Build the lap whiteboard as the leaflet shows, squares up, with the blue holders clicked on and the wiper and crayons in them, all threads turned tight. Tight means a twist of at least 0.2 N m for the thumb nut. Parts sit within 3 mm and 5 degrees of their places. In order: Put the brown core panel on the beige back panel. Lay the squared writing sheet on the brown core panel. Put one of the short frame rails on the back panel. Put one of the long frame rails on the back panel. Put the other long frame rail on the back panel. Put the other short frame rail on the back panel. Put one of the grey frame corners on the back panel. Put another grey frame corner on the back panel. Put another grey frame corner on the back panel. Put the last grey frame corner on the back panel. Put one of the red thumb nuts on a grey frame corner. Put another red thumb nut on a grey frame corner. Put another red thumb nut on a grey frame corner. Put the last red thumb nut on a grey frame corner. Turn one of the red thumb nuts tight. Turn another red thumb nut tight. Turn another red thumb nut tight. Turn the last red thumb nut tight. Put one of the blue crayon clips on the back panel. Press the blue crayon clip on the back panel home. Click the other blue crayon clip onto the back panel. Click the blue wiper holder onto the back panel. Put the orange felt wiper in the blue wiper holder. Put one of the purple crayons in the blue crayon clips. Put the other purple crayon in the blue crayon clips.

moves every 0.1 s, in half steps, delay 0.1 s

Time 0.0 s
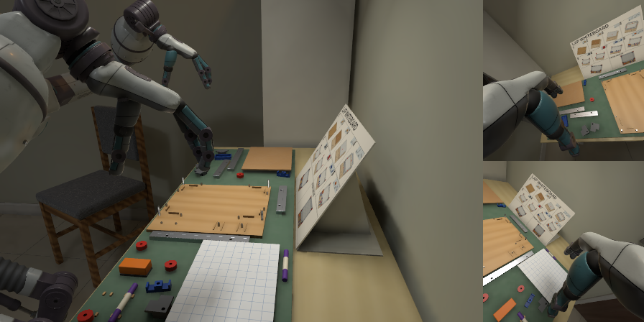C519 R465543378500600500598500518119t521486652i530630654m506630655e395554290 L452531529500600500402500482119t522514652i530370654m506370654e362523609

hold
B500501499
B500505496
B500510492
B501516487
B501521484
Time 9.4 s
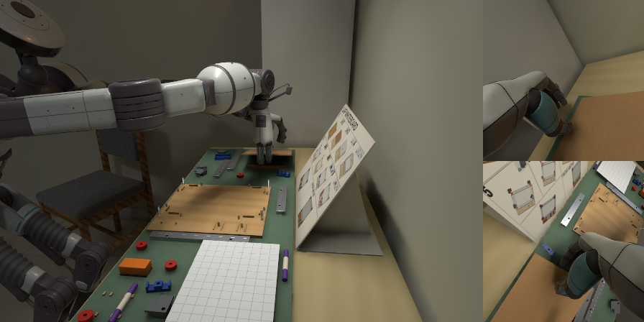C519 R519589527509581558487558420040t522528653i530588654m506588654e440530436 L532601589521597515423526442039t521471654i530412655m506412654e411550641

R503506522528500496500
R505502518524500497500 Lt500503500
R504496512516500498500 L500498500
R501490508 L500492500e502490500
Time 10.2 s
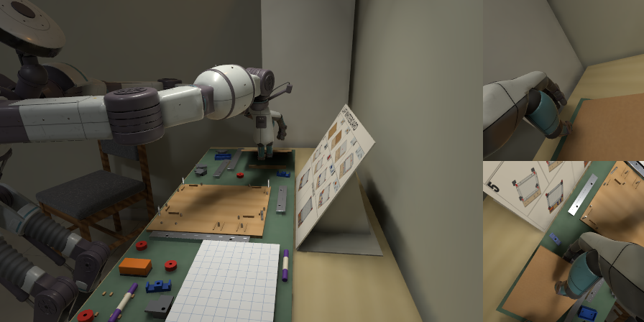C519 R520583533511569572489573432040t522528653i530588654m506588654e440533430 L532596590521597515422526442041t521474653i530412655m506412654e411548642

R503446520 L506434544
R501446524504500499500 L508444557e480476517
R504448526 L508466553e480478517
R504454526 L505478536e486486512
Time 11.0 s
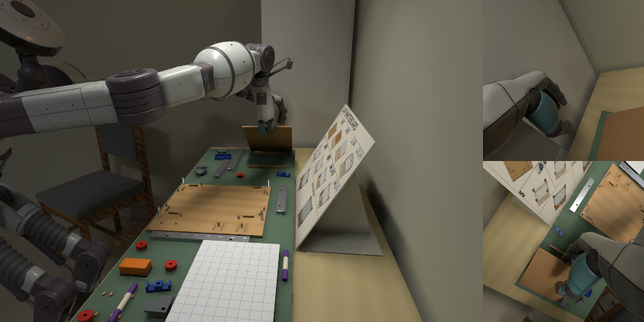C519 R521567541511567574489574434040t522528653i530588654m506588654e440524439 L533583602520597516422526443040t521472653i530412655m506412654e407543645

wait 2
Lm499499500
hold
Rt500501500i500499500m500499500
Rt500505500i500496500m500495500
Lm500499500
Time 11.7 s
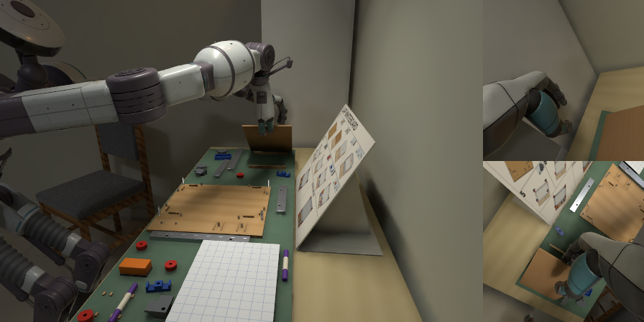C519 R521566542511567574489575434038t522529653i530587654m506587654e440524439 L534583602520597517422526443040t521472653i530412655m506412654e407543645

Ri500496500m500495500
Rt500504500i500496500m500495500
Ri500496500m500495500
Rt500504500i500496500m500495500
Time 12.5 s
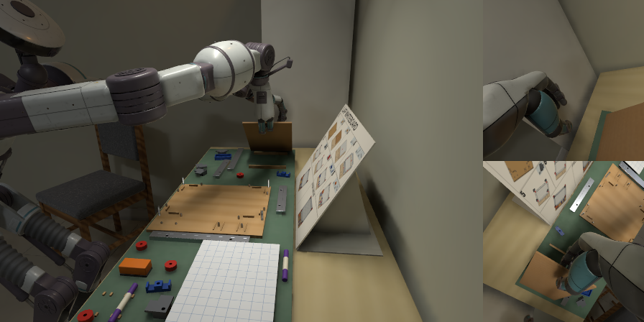C519 R521566542511567574489575434017t522538653i530577655m506575655e440524439 L533583602520596517422526443040t521472653i530412655m506412654e407543645

Rt500504500i500495500m500495500
Rt500504500i500495500m500495500
Rt500504500i500495500m500495500
Rt500504500i500495500m500495500
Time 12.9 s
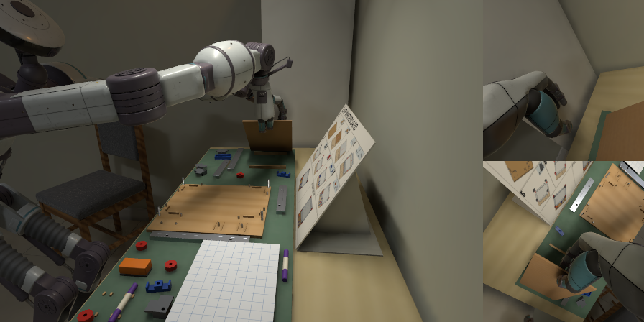C519 R521566542511567574489575434006t521543653i530571655m506569655e440524439 L533583602520596517422526443040t521472653i530412655m506412654e407543645

Rt500504500i500495500m500495500
Rt500501500m500499500
Rt501510497i500494498m500497498
Rt502521492i500488494m500494496
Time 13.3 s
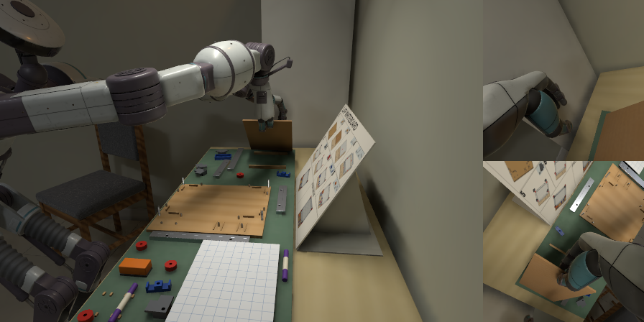C519 R521566542511567574489575434002t521544653i530567655m506567655e440524439 L533583602520596517422526443040t521472653i530412655m506412654e407543645

Rt503529488i499484492m501490495
Rm501490495
Ri499483493m501489495
R500498500
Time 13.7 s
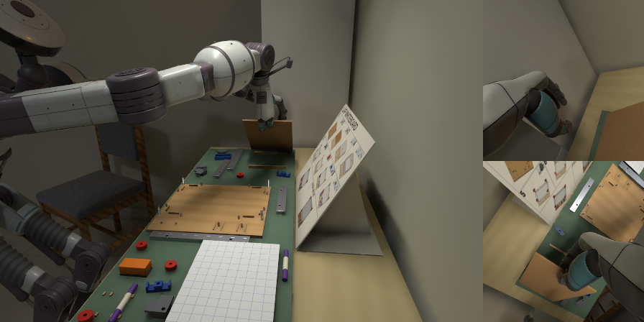C519 R521566542511567574489575434000t521547652i529567654m506566654e440524439 L533583602520596517422526443040t521472653i530412655m506412654e407543645

R500482500498500500500 Lm499498501
R500458500496500501500e496458513
R497428496494496501500e490434516
R496410486494490501500e487436510 Lm500499500
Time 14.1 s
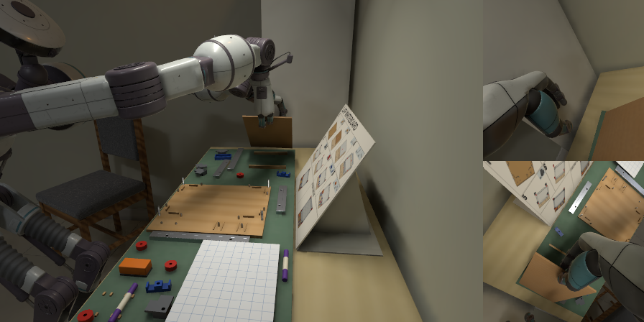C519 R521559541510568572490573432000t521547653i529566654m506566655e439517441 L534584602520596517422526443040t521472653i530412655m505411655e407544645

R486416456494472501500
R477440421496454499500
R471470395498440500500
R468488389500434500500 Lm500499500
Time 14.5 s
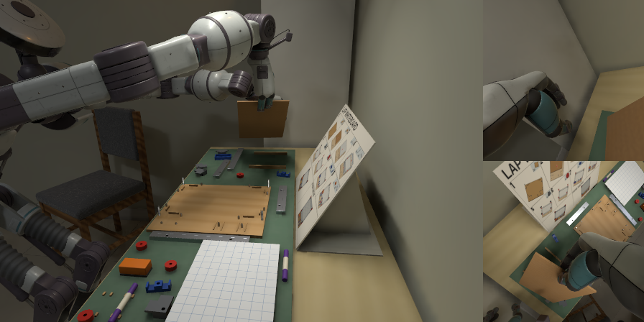C519 R515546527491571570510570430000t521547653i529566654m506566655e437511431 L533583602520596517422526443040t521472653i530412655m506411655e407543645

R466500392500432500500 Lm500500499
R464500392500430500500 L500500502
R462500392500430502500
R463500392500432502500
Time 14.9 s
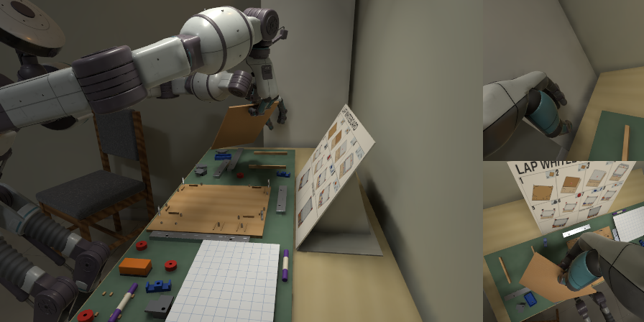C519 R506545505459571557542570443000t522547653i529566654m506566655e434513414 L533583602520596517422526443040t521472653i530412655m506412654e407543645

R463502394500432502500e478494430
R463502394500432500500e475480435
R461502396500430500500e469472436
R462510400500434500500e469474440
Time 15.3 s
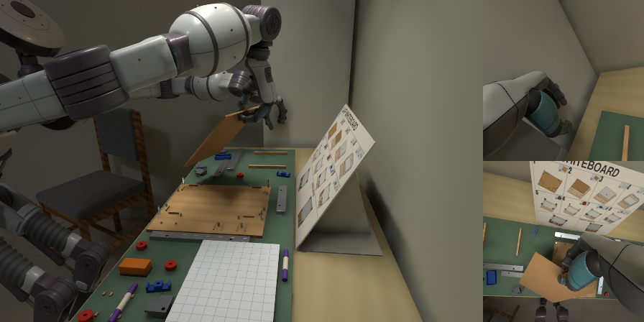C519 R497546482437571531564570469000t522547653i529566654m506566655e429511399 L533583602520596517422526443040t521472653i530412655m506412654e407543645

R468528418500446502500
R477546441498460502500 Lm499498501
R490546469498478500500
R496530488500492500500
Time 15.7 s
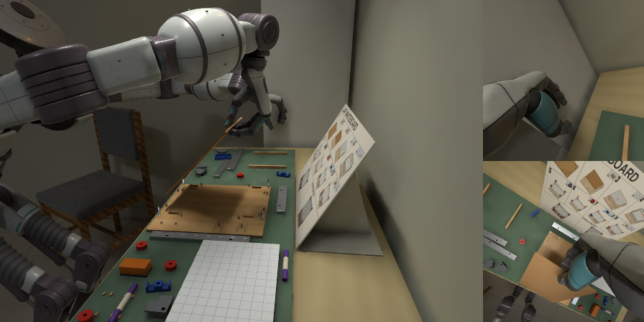C519 R492553468430571511570571489000t522547653i529566654m506566655e425513391 L533583602520596517422526443040t521472653i530412655m506411655e407544645

R500516500
R500508500
R500504502
hold
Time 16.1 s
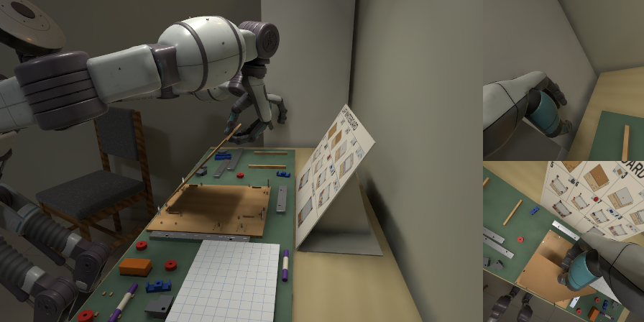C519 R492556467430571511570571489000t522547653i529566654m506566655e425514390 L534583602520596517422526443040t521472653i530412655m505411655e407544645

Lm500500499
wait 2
R498514500502496500500 Lm500499501
R494526501504494499500
R494528501502494500500
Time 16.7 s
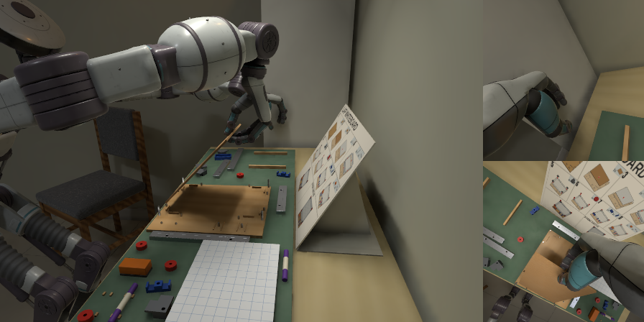C519 R491557468430571510570571491000t522547653i529566654m506566655e425516389 L533583602521596517422526443040t521472653i530412655m506412654e407544645

R496520501
R498512502
hold
hold
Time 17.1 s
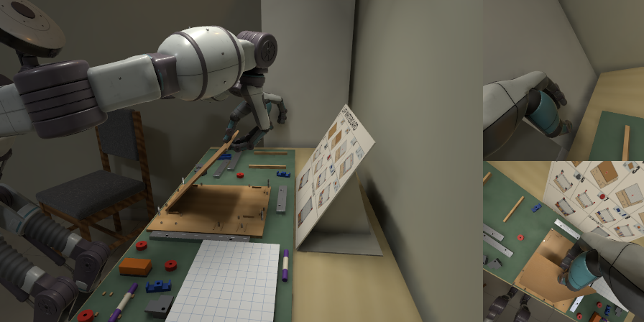C519 R491561468430571509571570493000t522547653i529566654m506566655e425517388 L533583602521596517422526443040t521472653i530412655m506412655e407544645

R500500500
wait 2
R500502500502500500500 Lm499499499
R500506500
R500508500
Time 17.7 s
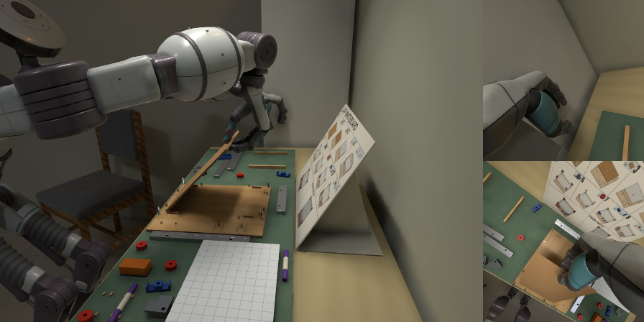C519 R491562468430571510571570493000t522547653i529566654m506566655e425518388 L533583602520596517422526443040t521472653i530412655m506412654e407544645

R500508500
hold
R500502500
hold
Lm500499501
Rt502520493i500487495m501492496
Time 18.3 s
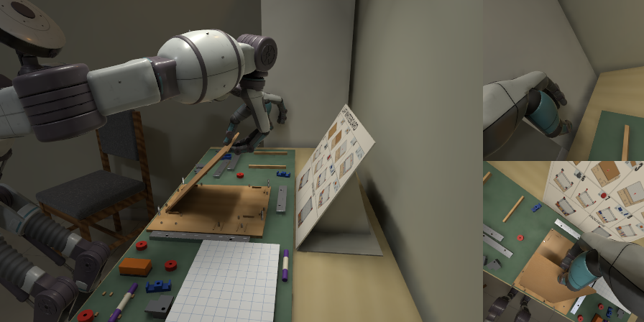C519 R491563467430571510571570493001t522546653i530567654m506567655e425518388 L533583602520596517422526443040t521472653i530412655m506411655e407544645

Rt500507498i500495498m500497499
Rt500499500i500501500m500501500
hold
Ri500501500m500501500
R502504500t500500499i500501500m500501500
R506506499498502498500t500498500i500503500m500503500
R510512501496506499500t500493500i500508500m500509500
R514514502495506497500t500489500i500511499m500513499
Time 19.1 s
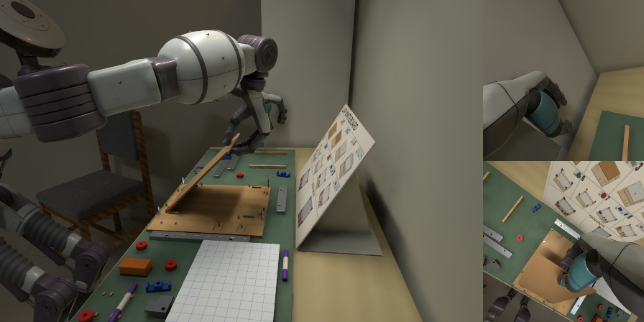C519 R492564467431571510571570492005t522544653i530570655m506569655e425518388 L533583602520596517422526443040t521472653i530412655m506411655e407544645

R524524499495504497500t500488500i500512500m500513499
R532532497497502494500t500488500i500512500m500512500
R532544497499500494500i500509501m500508501
R528550496499500492500e502516502
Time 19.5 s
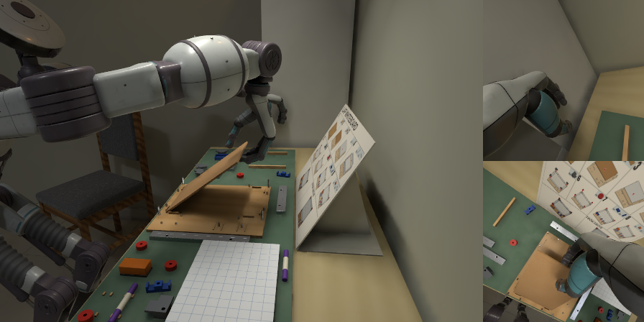C519 R497569467433573510573568488034t521530653i530585654m506585654e427521391 L533583602520596517422526443040t521472653i530412655m506411655e407544645

R524554497499500490500i500502500m500502500e502514500
R524552497499500490500t500500501
R518552497499500490500
R514550498499500490500 Lm500500499
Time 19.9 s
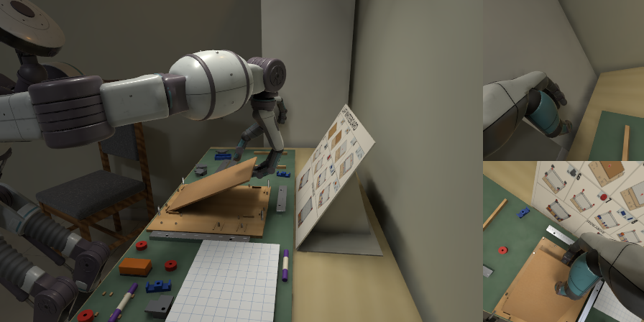C519 R502580466437577509576564488040t521527653i530588655m506588655e427525391 L533583602520596517422526443040t521472653i530412655m506412655e407543645

R512548498498500488500
R510548499498500488500
R508542499498502488500
R504536499500502488500
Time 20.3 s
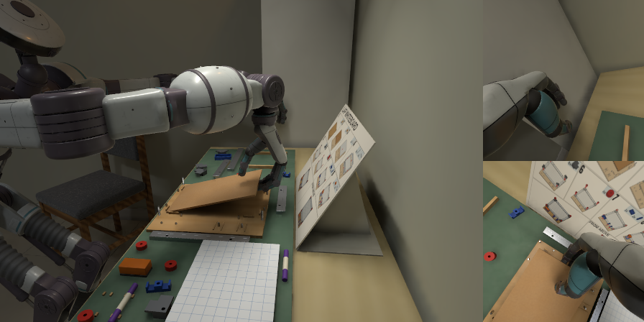C519 R505590466443582508581558487040t521528654i530588655m506588654e427529389 L533583602520596517422526443039t521472653i530412655m506413654e407543645

R502532500498500488500 Lm500498501
R502530500498500486500
R504524501498500484500
R506518499498500484500
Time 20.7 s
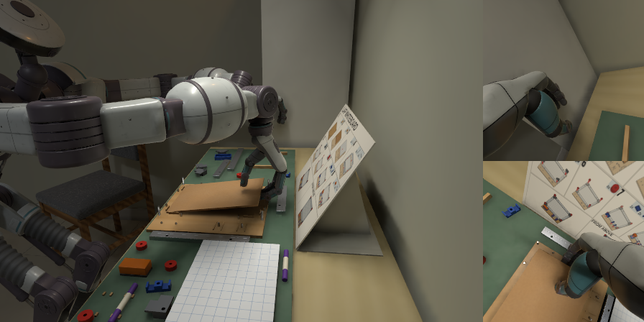C519 R506597466451587508586550486040t521528654i530588655m506588654e425531386 L533583602521596517422526443040t521472653i530412655m506412654e407543645

R510508499498500488500
R514502498
R506500499
R494500501
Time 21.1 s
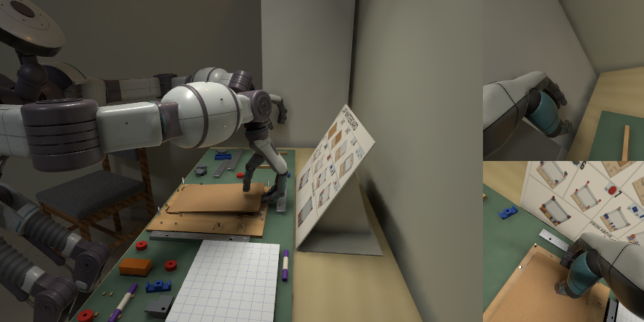C519 R508599465457590507589544486040t521528654i530588654m506588654e425531385 L533583602520596517422526443040t521472653i530412655m506412655e407543645

R488500502
hold
R502498500
R508496501 Lm499499500
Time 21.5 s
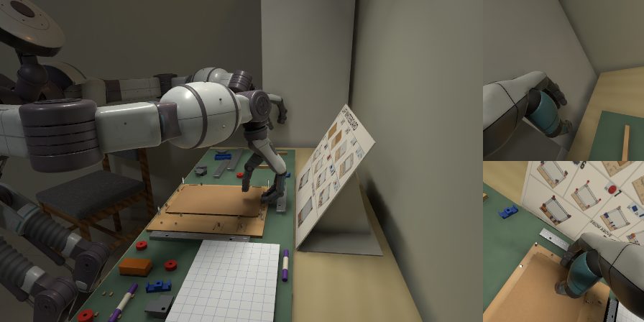C519 R507599465457590507589544486040t521528654i530588654m506588654e424531384 L533583602520596517422526443040t521472653i530412655m506412655e407543645

R506486501499500492500
R502476500498500484500
R492464501497500478500e484470476
R488462502497500476500
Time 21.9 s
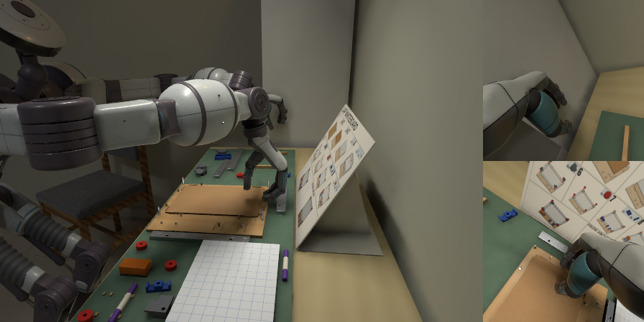C519 R508595465463593506592537485040t521528654i530588654m506588654e423528382 L534583602520596517422526443040t521472653i530412655m506412654e407543645

R490472503498500484500
R496488501499500492500
hold
hold
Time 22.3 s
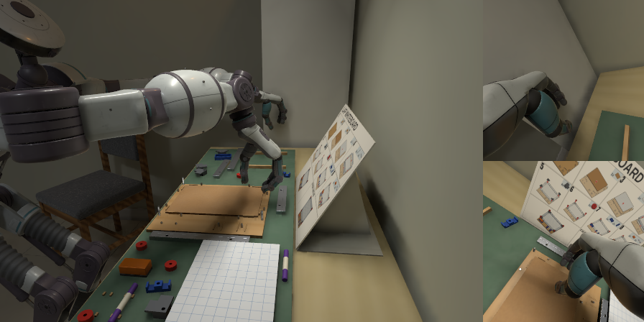C519 R507591465473596504595527485040t521528654i530588654m506588654e421525379 L533583602520596517422526443040t521472653i530412655m506412654e407544645

R498486488500504502500 L496496484498506500500m500499500
R494472473500510502500 L493492463498514502500
R489470437501524504500 L486492429497526505500e504492497
R484484403501536506500 L480494404495534507500m500501500e507490495
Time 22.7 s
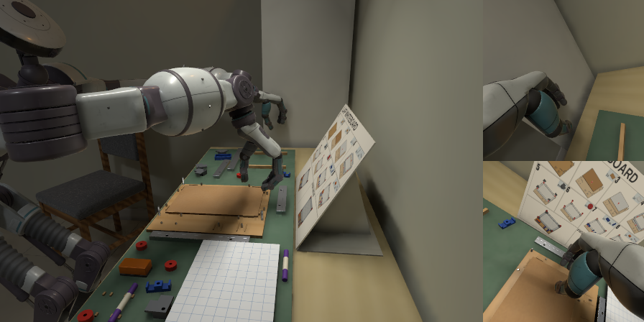C519 R506587462473596506594528480040t521528654i530588654m506588654e418523376 L533582597521597515418525448040t521472653i530412655m505411655e407543645

R483496377503544508500 L478496386495542509500
R482500369503548508500 L477498378495544511500
R481502367503550508500e445498437 L476500376495546511500
R479500370503550508500 L476500376495546511500e525496480
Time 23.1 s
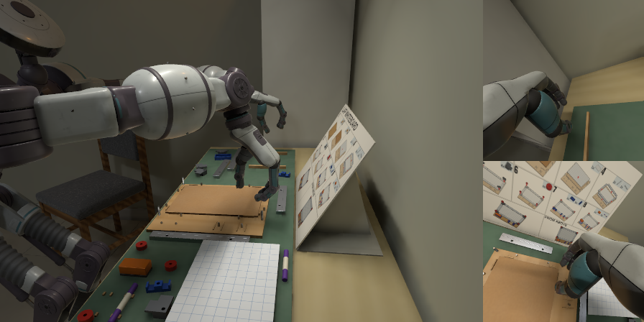C519 R502586438472594517582533452040t521528654i530588654m506588654e407523362 L528582573517598507406519473040t521472653i530412655m505412654e410543643

R477500370503548508500 L476500376497546510500e531494475
R477500370505548507500 L476498376497546510500e534498471
R477502368505548505500 L476500374497546510500e538500466
R479502368505550505500 L478498374499546510500e546500457
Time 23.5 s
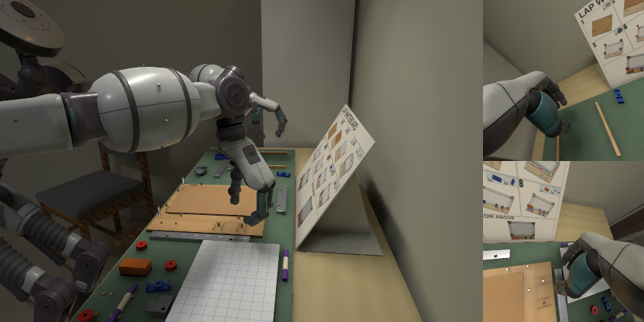C519 R498586411476592530559539429040t521528654i530588654m506588654e395524351 L522582548511599501401511504040t521472653i530412655m505412654e417542637

R478502370505550505500 L478500374501546510500e552500450
R478502370507548505500 L478500374502546512500e553502444
R478498370507548503500 L478498374502546512500e554500438
R476500370507548503500 L476498374501546510500e555496434
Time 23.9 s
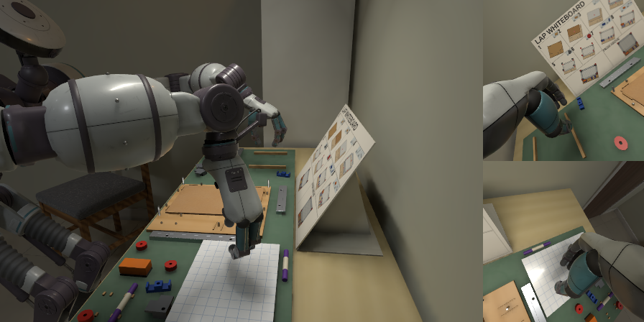C519 R493586385486590542530544415040t521528654i530588654m506588654e384525343 L517582522504600500407503536040t521472653i530412655m505412654e428542625

R474504370507548503500 L476502374503546510500e556498427
R476504372506548501500 L478500374503546510500e556498421
R480508386504544499500 L478498374505546507500e556498411
R481520406504536499500 L476500374505544507500e553498406
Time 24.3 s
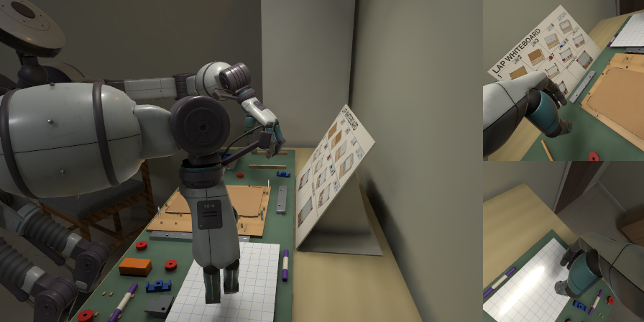C519 R489586359501587549499549413040t521528654i530588654m506588654e374527337 L512582496498600503424496564040t521472653i530412655m505412654e440541609

R488526441502522500500 L476500374507544507500e550498400
R496526472500510500500 L476500374507544507500e549496390
R501518494 L476500374507546507500e544498385
R500508500 L476500374507546505500e541496375
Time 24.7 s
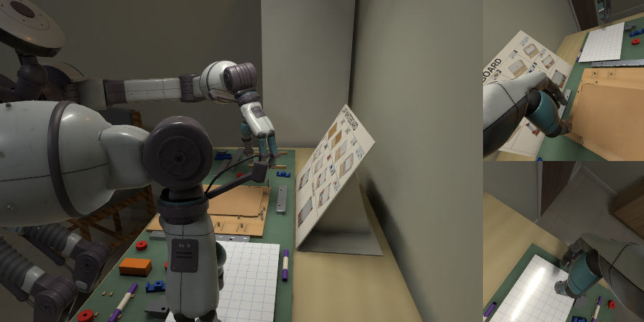C519 R487591348508586550487551415040t521528654i530588654m506588654e371529336 L507582471494599510448489585040t521472653i530412655m505412654e450541586

L476500374508544503500e533494374
L474500372508544503500e527494365
R500500500 L474498372508544503500e519492362
L474500372510544501500e511488353
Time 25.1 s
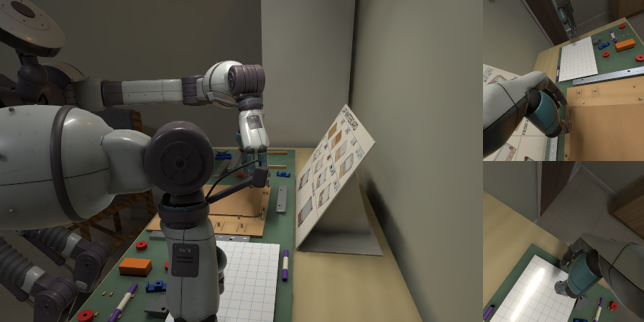C519 R487592348508586550487550415040t521528654i530588654m506588654e371529336 L502582445496598518478482596040t521472653i530412655m505412654e456539559

L474504374510544499500e501492352
L473514381510542499500e492498356
L479540410506532499500e490512388
L488562441504522499500e488526431
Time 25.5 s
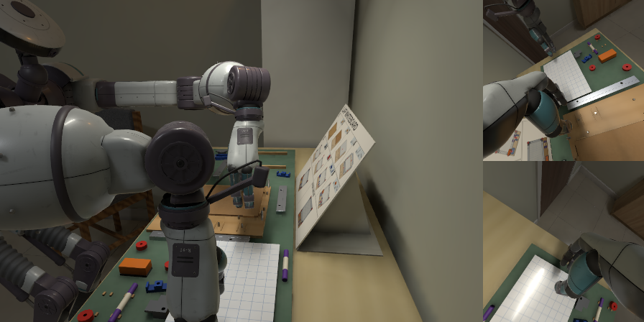C519 R487592348508587550487550414040t521528654i530588654m506588654e371529336 L497584420502597525508475596040t521472653i530412655m505412654e454539530

L497560476e495526468
L501540494
L500518502
L498508502
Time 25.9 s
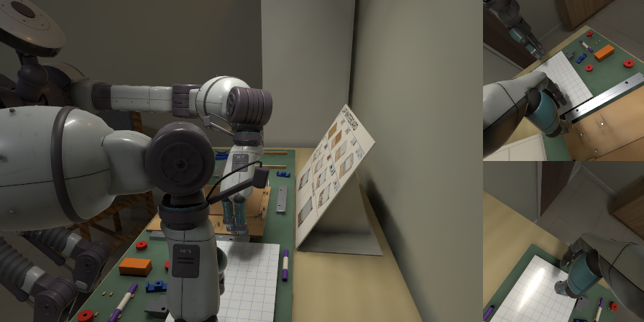C519 R487592349508587550487550414040t521528654i530588654m506588654e371529336 L496594415504596526514474595040t521472653i530412655m505412654e454543526

hold
hold
hold
hold
